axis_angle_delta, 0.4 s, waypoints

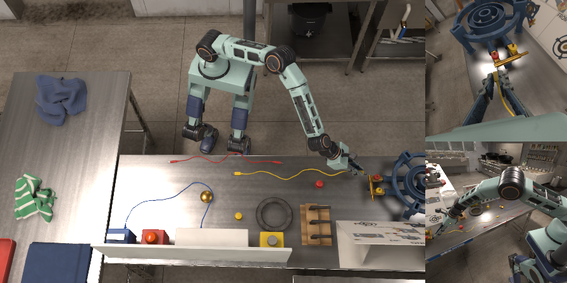R 306 732 77, -9 69 -72, 99 13 0, 14. Base. Camera 1092 478 1758, -39 -20 -90, -32 94 -7

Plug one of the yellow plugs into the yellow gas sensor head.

position: 7.2 -7.0 2.7; rotation: 0.00 0.01 -1.00 20.6; gripper: 0.0
